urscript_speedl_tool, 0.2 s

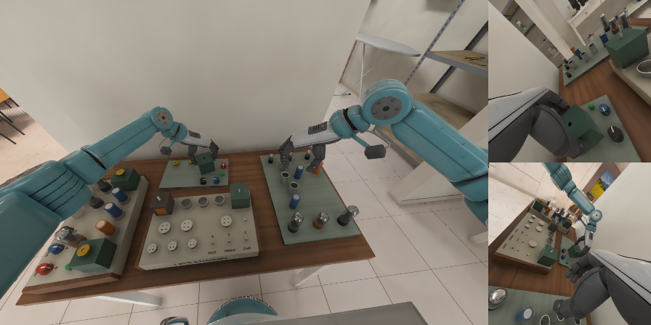R 149 337 309, -1 100 0, -94 -1 35, 46, tips 15 17 124, 21 77 125, 4 77 125. L -153 462 453, 0 100 1, -92 0 -40, 53, tips 15 -12 124, 21 -79 125, 4 -80 125. Base. Head -6 47. Camera 551, 0 73 69, 100 0 0

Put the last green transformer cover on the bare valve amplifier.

speedl(in_tool([0.000, 0.000, 0.000, 0.00, 0.00, 0.00]), a=5) # right
rq_move(133) # right
set_thumb([0.000, 0.000, 0.000]) # right
set_index([0.000, 0.000, 0.000]) # right
set_middle([0.000, 0.000, 0.000]) # right
speedl(in_tool([0.095, 0.131, -0.129, 0.00, -0.01, 0.24]), a=5) # left
rq_move(154) # left
set_thumb([0.000, 0.000, 0.000]) # left
set_index([0.000, 0.000, 0.000]) # left
set_middle([0.000, 0.000, 0.000]) # left
set_base([0.000, 0.000, 0.00])
set_head([0.00, 0.00])
